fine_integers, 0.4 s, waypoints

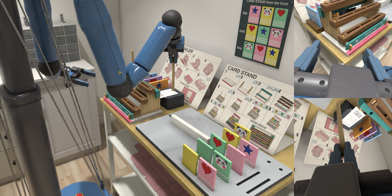R 498 -188 319, 42 31 -85, -62 78 -2, 10. L 332 312 119, 60 -76 -25, -80 -57 -19, 94. Base. Camera -318 -932 666, 59 67 -44, 75 -66 -1
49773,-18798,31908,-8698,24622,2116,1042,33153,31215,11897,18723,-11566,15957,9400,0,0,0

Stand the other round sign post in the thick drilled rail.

49410,-8757,32210,-10763,23795,2809,656,33156,31224,11892,18721,-11565,15957,9400,-3,6,1
